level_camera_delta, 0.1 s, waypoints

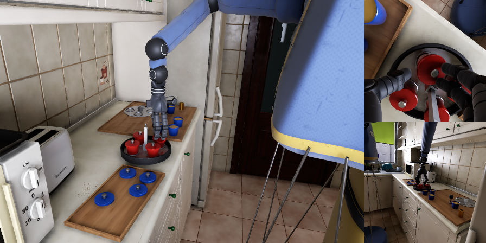R -89 480 1041, -1 100 0, 32 0 -95, 48, tips 0 -36 177, 15 38 178, -15 31 178. Base. Camera 1462, 2 38 93, 100 -4 0

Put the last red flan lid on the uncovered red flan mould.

R500489500501500500496t500503500i500495500m500503501 B500500500
